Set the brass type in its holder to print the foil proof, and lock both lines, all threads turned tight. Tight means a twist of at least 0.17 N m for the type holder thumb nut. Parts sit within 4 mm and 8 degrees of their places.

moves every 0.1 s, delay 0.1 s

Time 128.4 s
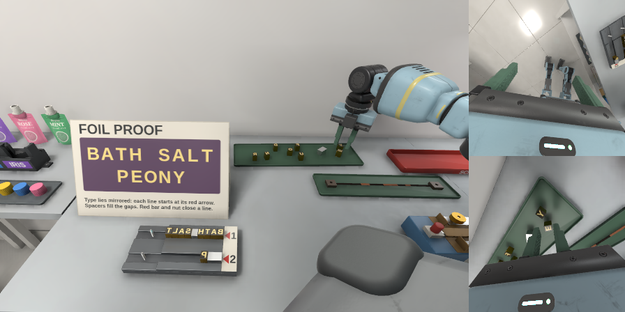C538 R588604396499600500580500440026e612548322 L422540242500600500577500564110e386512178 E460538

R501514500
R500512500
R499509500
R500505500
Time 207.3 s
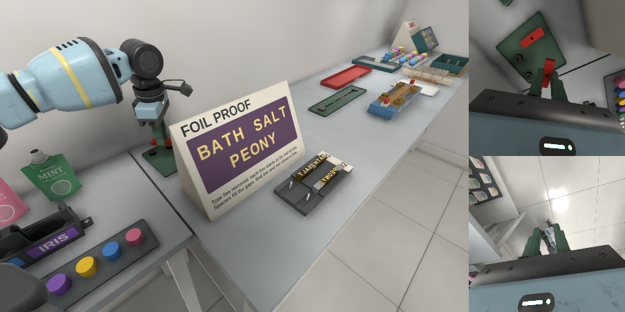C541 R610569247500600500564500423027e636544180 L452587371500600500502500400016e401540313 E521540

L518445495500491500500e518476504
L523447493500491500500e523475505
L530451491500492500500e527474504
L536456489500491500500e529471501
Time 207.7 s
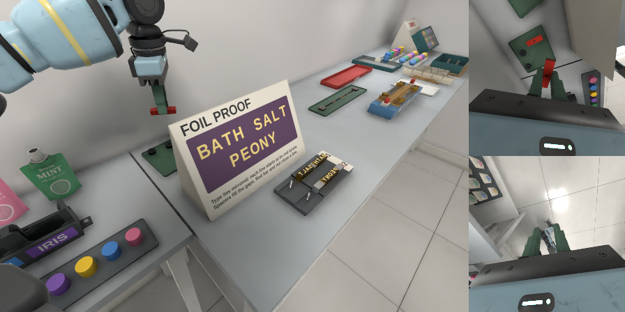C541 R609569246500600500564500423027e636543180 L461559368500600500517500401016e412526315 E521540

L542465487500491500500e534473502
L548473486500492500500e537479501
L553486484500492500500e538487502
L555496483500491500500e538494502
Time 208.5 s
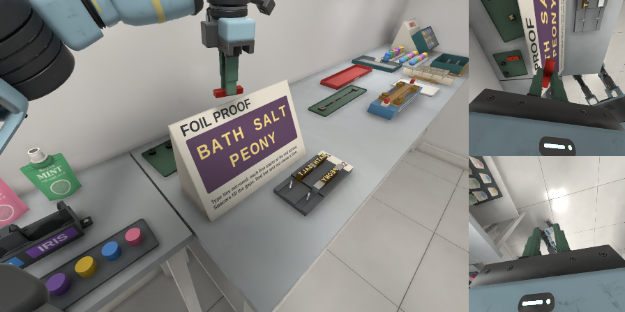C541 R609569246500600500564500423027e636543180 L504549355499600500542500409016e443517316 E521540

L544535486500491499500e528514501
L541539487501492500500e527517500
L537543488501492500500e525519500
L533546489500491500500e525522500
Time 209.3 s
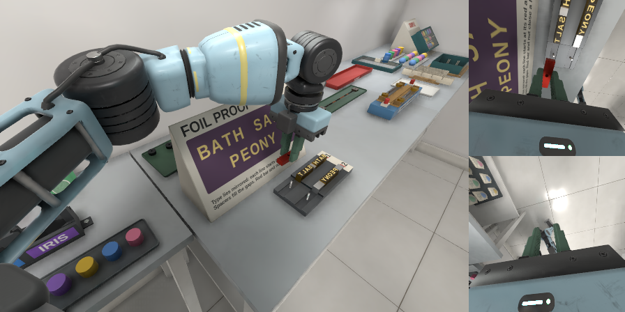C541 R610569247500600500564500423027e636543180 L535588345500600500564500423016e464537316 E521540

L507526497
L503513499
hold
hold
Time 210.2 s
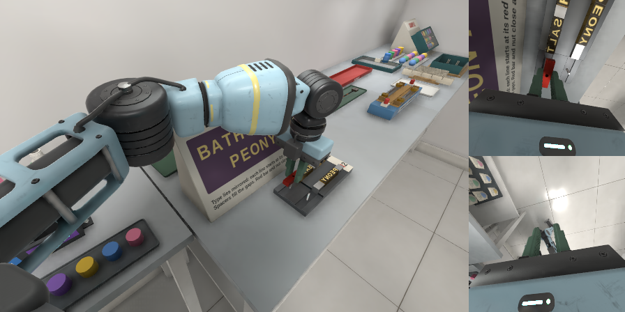C541 R610569247500600500564500423027e636543180 L538598344500600500566500425016e466541315 E521540

L501509503
L500507501
L500508500
L500512500
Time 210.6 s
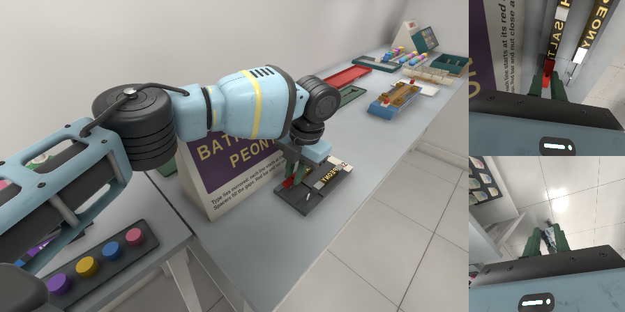C540 R610569247500600500564500423027e636543180 L538602345500600500566500425016e468543315 E521540

L500511500
L500508500
L500507500
L500507500
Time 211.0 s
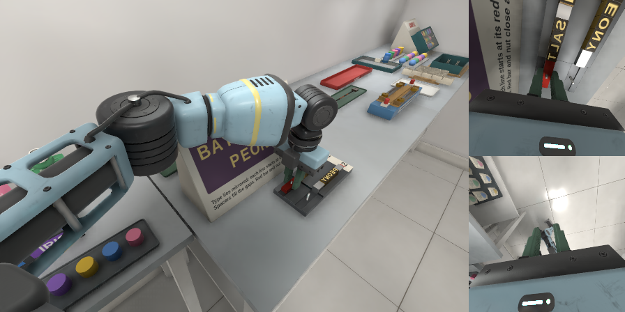C540 R610569247500600500564500423027e636543180 L538606345500600500566500425016e468546315 E521540

hold
hold
L500502500500500500510
hold
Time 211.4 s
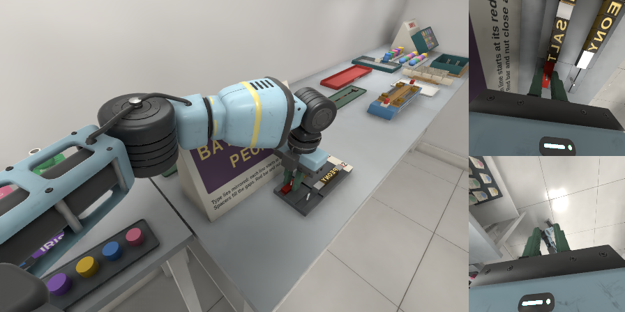C540 R610569247500600500564500423027e636543180 L538606345500600500566500425016e468546315 E521540

hold
L500501500
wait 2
L500497500500500500508
L499491501
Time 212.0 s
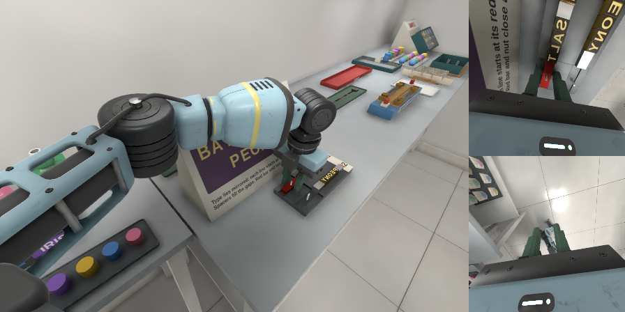C541 R610569247500600500564500423027e636543180 L538606345500600500566500425029e467546315 E521540

L496476502
L492463503500498500500e490477502
L488452505501488500500
L484447506500478500500
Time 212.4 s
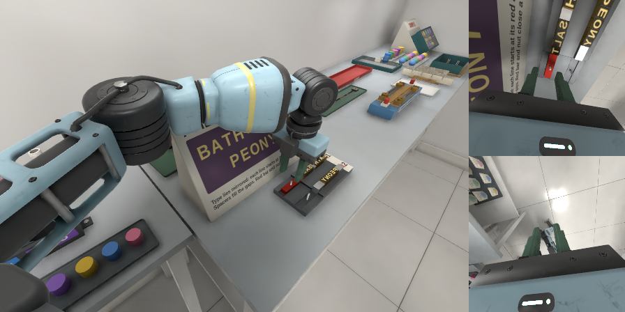C541 R609569247500600500564500423027e636543180 L535591346500600500571500430034e464537316 E521540

L479446507500473500500
L475448509500471500500e482470500
L470451511500471500500
L466455513500471501500
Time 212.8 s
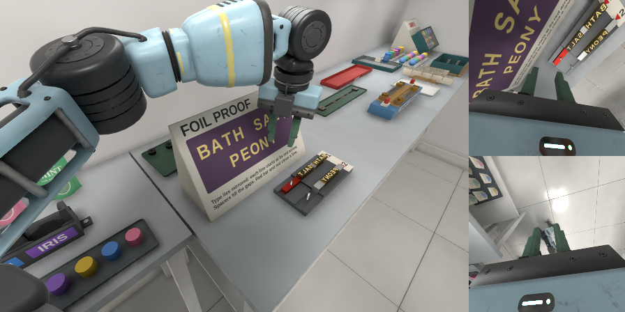C541 R609569246500600500564500423027e636543180 L526571349500600500592500460034e458528316 E521540

L461460515500471501500
L456466516500471500500
L451474518500471500500
L448482519500471500500e464490499
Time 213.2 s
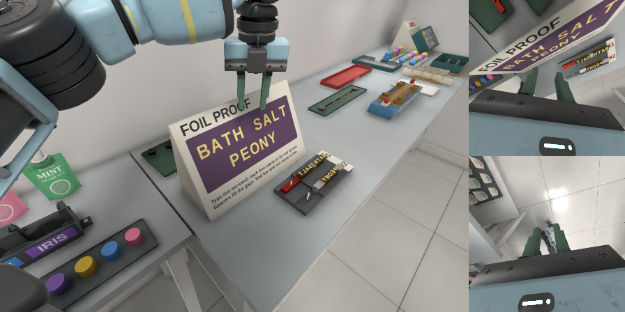C541 R609569246500600500564500423027e636543180 L508554356500600500600500504034e446519316 E521540

L447491520500471500500e464494499
L446498520500471500500e464499499
L446507519500472501500
L446513519500474501500
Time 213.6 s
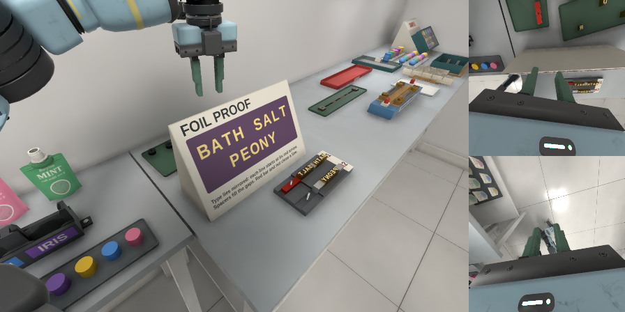C541 R609569246500600500564500423027e636543180 L482552366500600500586500551034e426518316 E521540

L448521519500483500500
L451526518500492500500
L454531516e472515497
L457535515e475514496
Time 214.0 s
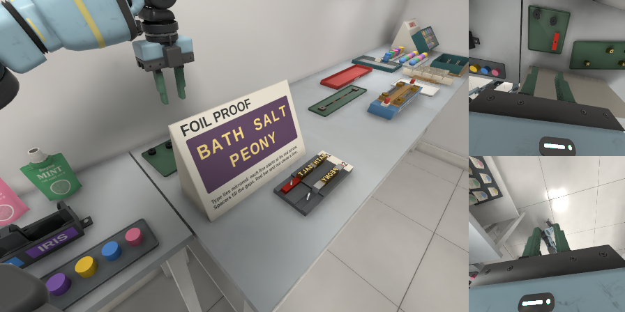C541 R609569246500600500564500423027e636543180 L462561373500600500576500565034e416523315 E521540

L460540514
L463544513
L468547512
L473549510
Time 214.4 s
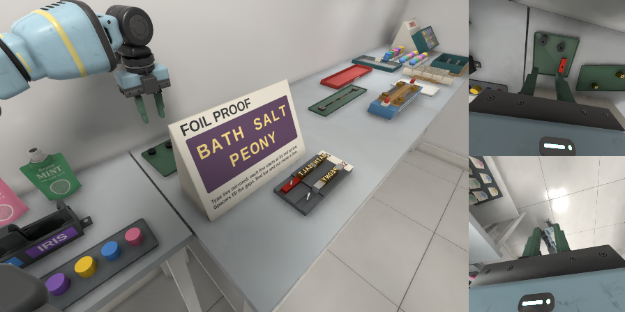C541 R609569246500600500564500423027e636543180 L444582379500600500576500564034e404533314 E521540

L480546507
L486539505e495515499
L491526503e498508500
L496513501e499504500
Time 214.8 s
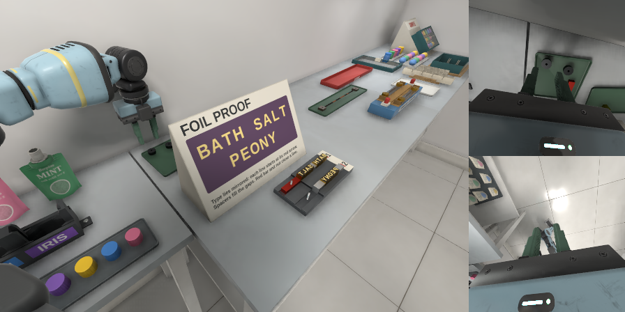C541 R609569246500600500564500423027e636543180 L437598382500600500576500565034e402540313 E521540

L499505500e500502501
hold
hold
hold
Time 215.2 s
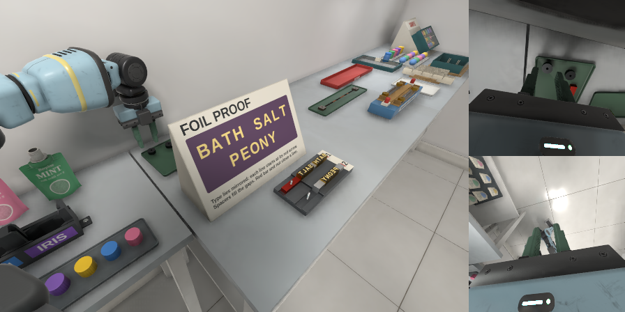C541 R609568246500600500564500423027e636543180 L437599382500600500576500565034e402540313 E521540

L501507500
L501514500
L500517500
L500515500
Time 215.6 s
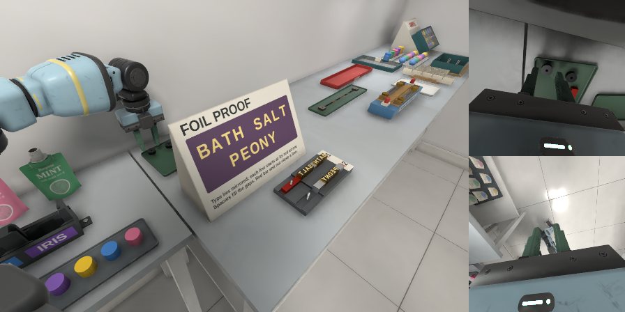C541 R609568246500600500564500423027e636543180 L437604382500600500576500565034e402542314 E521540

L500511500
L500507500
hold
hold
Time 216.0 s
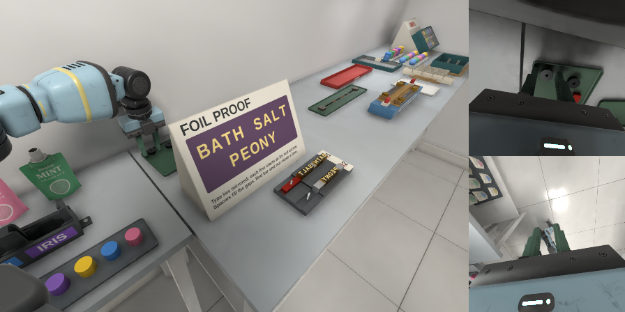C541 R609568246500600500564500423027e636543180 L437608382500600500576500565034e402544314 E521540

L500500500500500500466
hold
hold
hold
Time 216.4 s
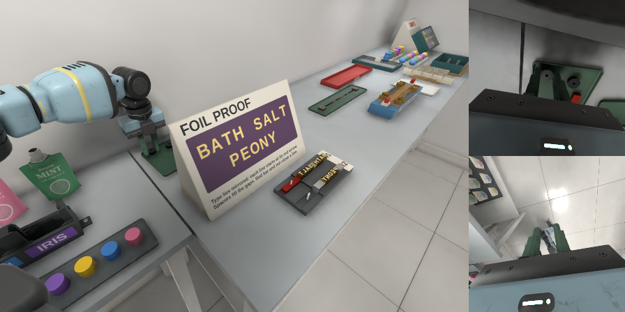C541 R609568246500600500564500423027e636543180 L437607382500600500576500565023e402544314 E521540

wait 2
L500496500
L502490499
L505477498
L507463498e501482499
L511453496500496500500e503477500
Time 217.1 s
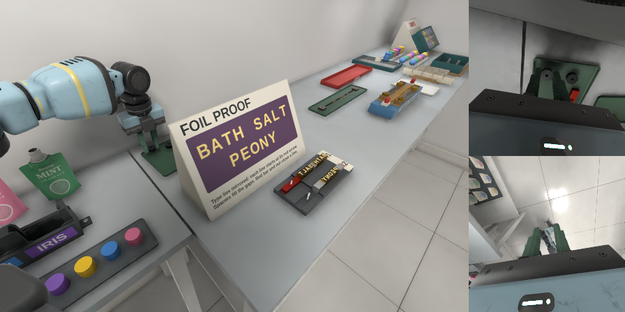C541 R609569246500600500564500423027e636543180 L438600381500600500576500565023e402540313 E521540

L516448495500493500500e506478500
L519447493500491500500e509477501
L522447492500491500500
L526450491500491500500
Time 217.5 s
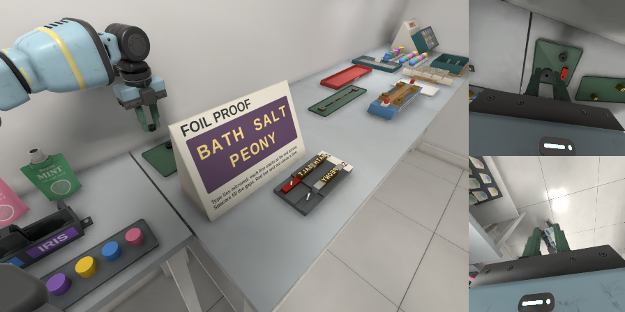C541 R610569246500600500564500423027e636543180 L444581379500600500570500571023e404533314 E521540

L530453490500490500500
L534457488499490500500
L538460486499491500500
L543465485500491500500e528477500
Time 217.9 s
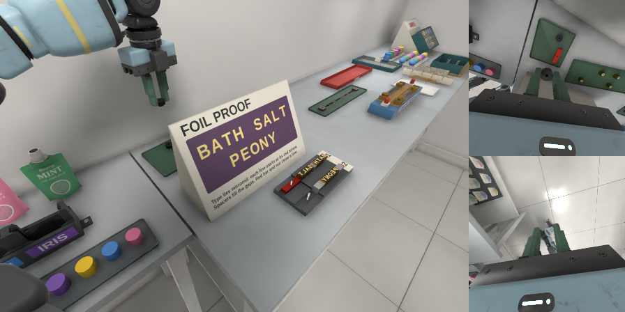C541 R609569246500600500564500423027e636543180 L457560375500600500559500580023e412524314 E521540

L546471483501490500500
L549478482500490500500
L551485482500491500500
L552493482500491500500
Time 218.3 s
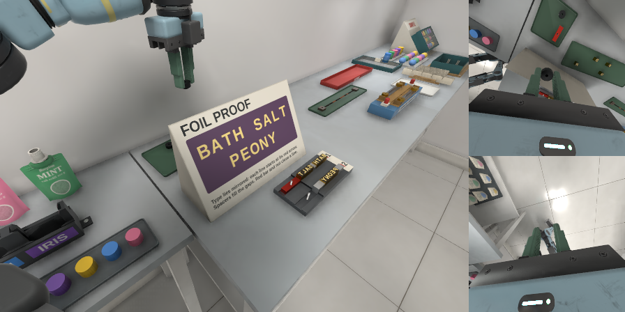C540 R609569247500600500564500423027e636543180 L477547367500600500547500588023e425516315 E521540

L553500481500491500500
L552509481500490500500e533499499
L551517481500490500500e531501498
L548524482500491500500e530506499
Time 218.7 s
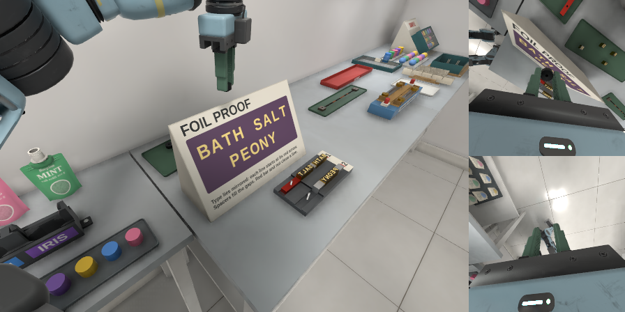C541 R609569246500600500564500423027e636543180 L500547359500600500534500594023e440514315 E521540

L545529483500491500500
L541535485501491499500
L538540486501491499500
L533545488500490500500
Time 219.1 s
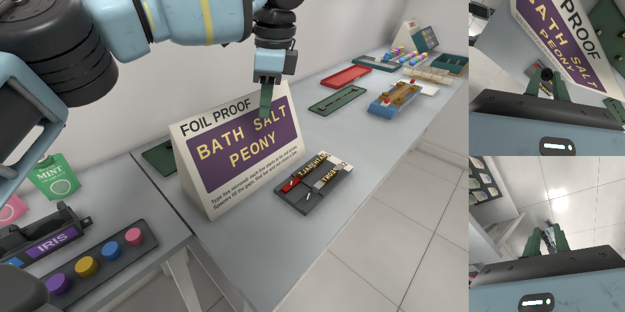C541 R609569246500600500564500423027e636543180 L519559351500600500520500598023e453518315 E521540

L529547489500490500500e521520500
L525550491500491500500e518521499
L521551492500492499500e516525501
L515547494500495499500e511524501
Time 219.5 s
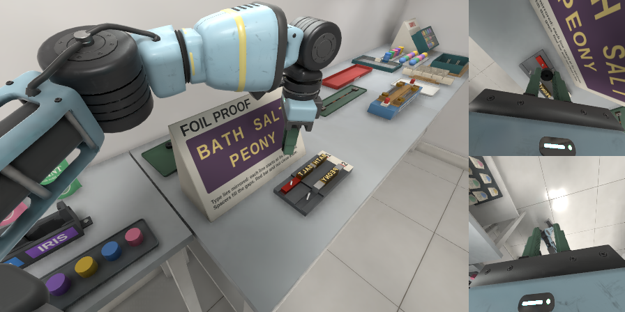C540 R609569246500600500564500423027e636543180 L533580346499600500505500600023e463527315 E521540

L510539496501497500500e509520500
L506526498501497500500e506514500
L503512499500497500500e503505499
L501505500
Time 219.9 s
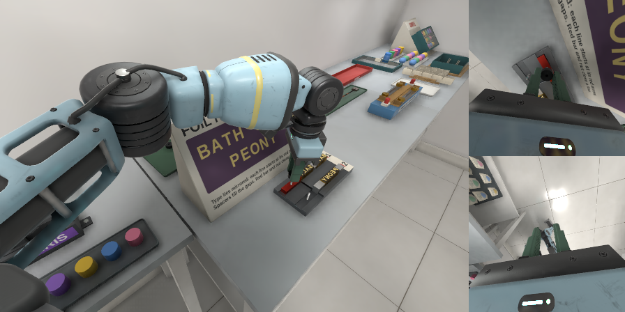C541 R609569246500600500564500423027e636543180 L538597344500600500499500600023e467536315 E521540

L500501500
L500500500500500500500
L500499500
hold
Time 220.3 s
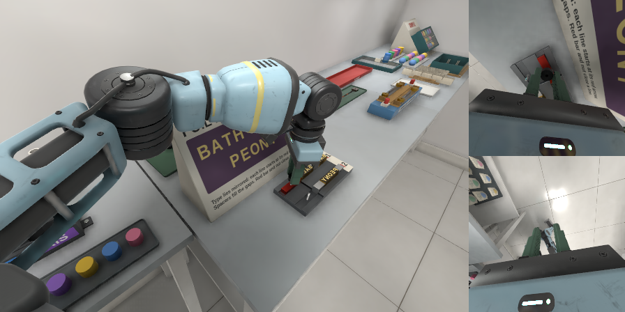C541 R610569247500600500564500423027e636543180 L538599345500600500497500600023e468537315 E521540

L499502500
L499503500
L500505500
L500505500
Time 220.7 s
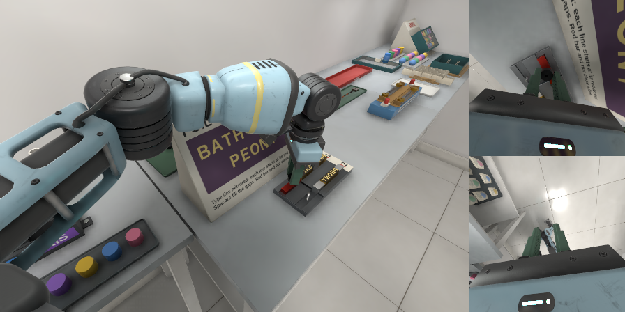C541 R610569247500600500564500423027e636543180 L538599344500600500497500600023e467538315 E521540

L500505500
L500505500
L500504500
L500502500
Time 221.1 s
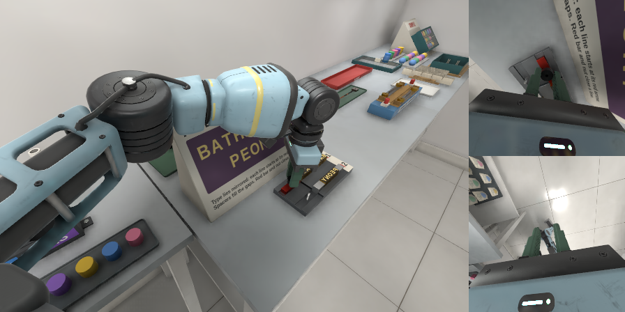C541 R610569247500600500564500423027e636543180 L538602344500600500497500600023e467539315 E521540

hold
hold
L500501500500514500500
L500501500500531500500
L500501500500544500500
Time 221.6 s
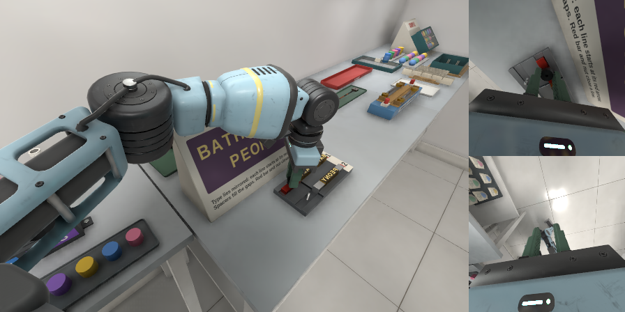C540 R610569247500600500564500423027e636543180 L538602345500600500512500599023e467540315 E521540

L500501500499553500500e500501500
L501501500499558500500
L501501500499559500500
L501501500499559500500e500503500
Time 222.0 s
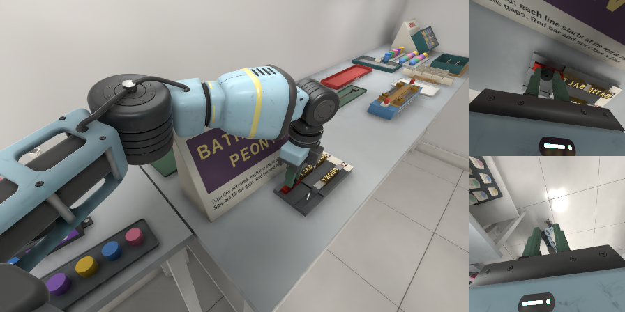C540 R610569247500600500564500423027e636543180 L538602345500600501579500561023e467541315 E521540

L501501500499558500500
L501501500499558500500
L501501500499558500500e502502500
L501501500499558500500
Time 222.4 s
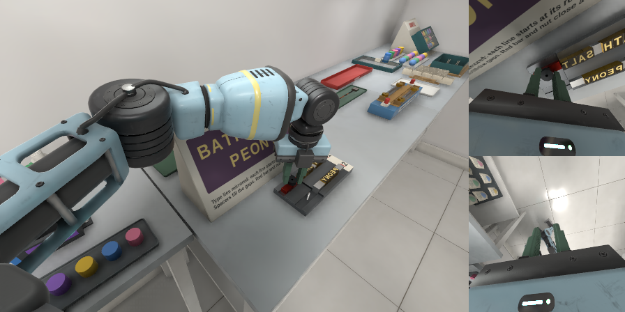C540 R609569247500600500564500423027e636543180 L538602345500600500599500489023e467542315 E521540

L501501499499558500500
L501501499499559500500e501502500
L501501499499559500500
L501501499499558500500
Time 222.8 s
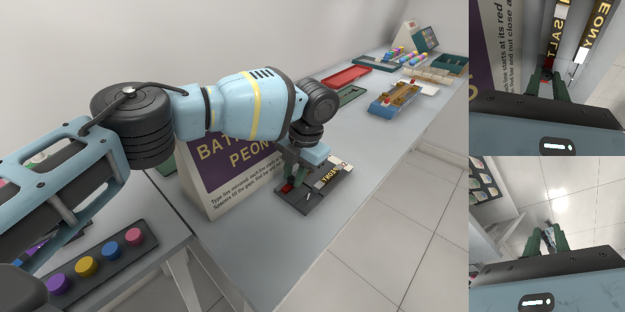C541 R609569246500600500564500423027e636543180 L538602344500600500555500416023e467542315 E521540

L500501499499558500500e499500500
L500501499499558500500
L500501499499558500500
L500501499498559500500
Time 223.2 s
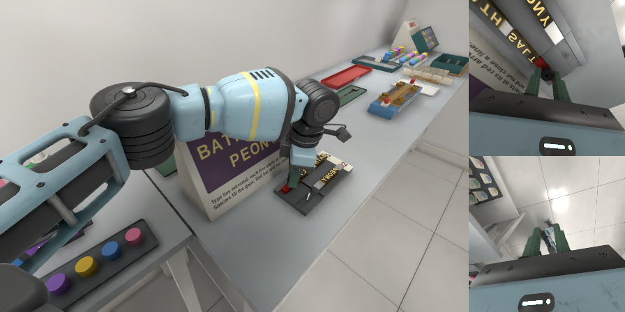C540 R609569247500600500564500423027e636543180 L538602344500600501471501404023e467543315 E521540

L500501499498559500500e501501500
L500501499499558500500
L500501499499558501500
L500501499499558501500e501500499
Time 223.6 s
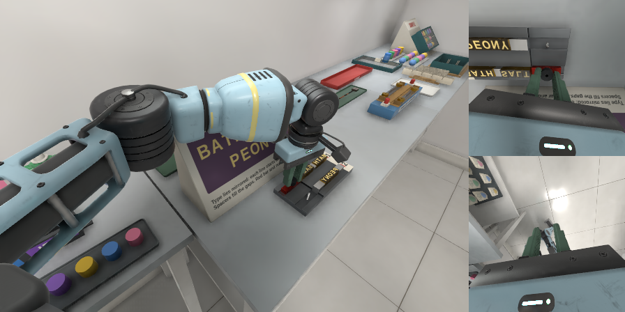C541 R609569247500600500564500423027e636543180 L538602344500600500408501461023e466544316 E521540

L500501499499559500500
L500501500499559500500
L500501500499557500500
L500501500499547500500e501501500
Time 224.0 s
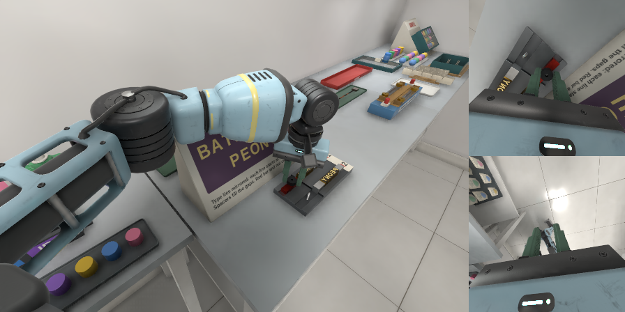C540 R609569246500600500564500423027e636543180 L538602344500600500417500555023e466545315 E521540

L500501500500535500500
L500501500500520500500
hold
hold
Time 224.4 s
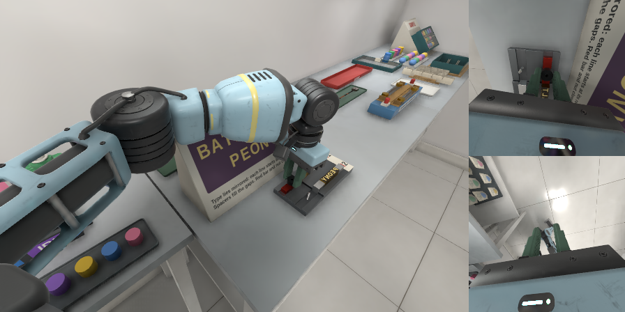C541 R609569246500600500564500423027e636543180 L538602344500600500448500586023e466544315 E521540

hold
L500501499500500500510
L500501499500500500507
L500501500
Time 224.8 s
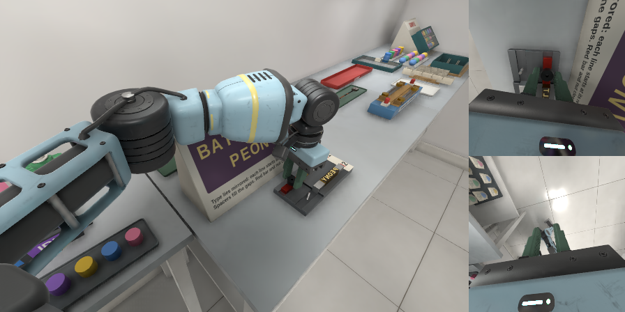C541 R609569246500600500564500423027e636543180 L538602344500600500448500586032e466545315 E521540

hold
L500501500500492500500
L501502500500479500500
L501502500500465500500e501498499
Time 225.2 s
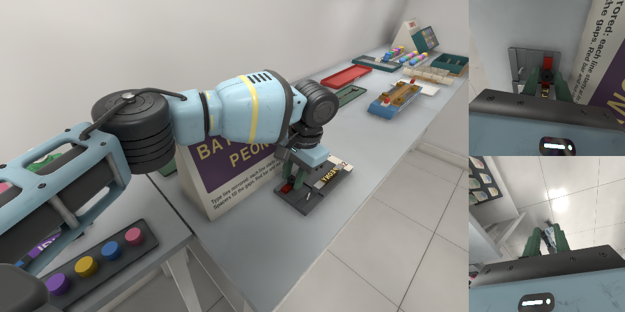C541 R609569246500600500564500423027e636543180 L538603344500600500437500577030e466545315 E521540

L500501500500453500500
L500500501501446500500
L500500501501444500500e501498500
L500500500500445500500
